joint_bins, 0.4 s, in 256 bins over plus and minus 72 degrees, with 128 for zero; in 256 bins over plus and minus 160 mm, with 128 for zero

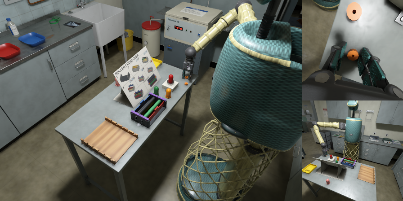R joints 109 81 29 125 65 54 -40, 446 -464 22, 1 0 -100, 100 1 1, 41. Torso joints 844. Base. Camera 134 951 1105, 30 -65 -70, -91 -42 0

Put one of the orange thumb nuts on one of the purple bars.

127 128 128 128 128 128 128 2 128 128 128 128
